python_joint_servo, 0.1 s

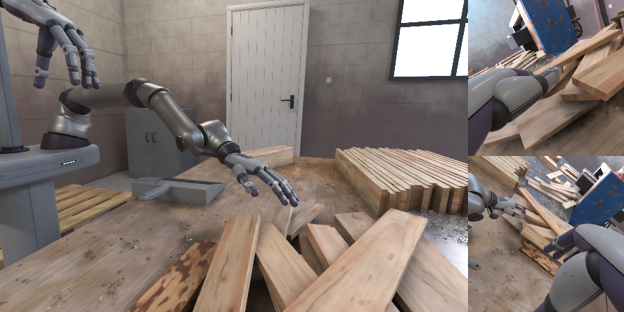R joints -23 14 117 -56 30 54, 513 -148 324, 0 0 -100, 99 13 0, 106, tips 16 -12 136, 28 115 137, 6 116 138, -18 116 134. L joints -7 81 47 -38 -2 27, 832 62 44, 30 -27 -92, -92 16 -35, 29, tips 75 -97 95, 31 -138 124, 6 -147 131, -20 -139 125. Camera 1013 -472 288, -40 89 -21, 91 41 1
right.servo_j([-0.395, 0.244, 2.043, -0.985, 0.520, 0.942])
right.gripper.move(0.106)
right.move_thumb(0.016, -0.012, 0.136)
right.move_index(0.028, 0.115, 0.137)
right.move_middle(0.006, 0.116, 0.138)
right.move_ring(-0.018, 0.116, 0.134)
left.servo_j([-0.116, 1.421, 0.816, -0.658, -0.036, 0.465])
left.gripper.move(0.029)
left.move_thumb(0.075, -0.097, 0.095)
left.move_index(0.031, -0.138, 0.124)
left.move_middle(0.006, -0.147, 0.131)
left.move_ring(-0.020, -0.139, 0.125)

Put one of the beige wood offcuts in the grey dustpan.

right.servo_j([-0.395, 0.244, 2.042, -0.982, 0.519, 0.939])
left.servo_j([-0.111, 1.476, 0.747, -0.654, -0.039, 0.457])
left.gripper.move(0.030)
left.move_thumb(0.076, -0.097, 0.095)
left.move_middle(0.005, -0.147, 0.131)
left.move_ring(-0.020, -0.139, 0.126)
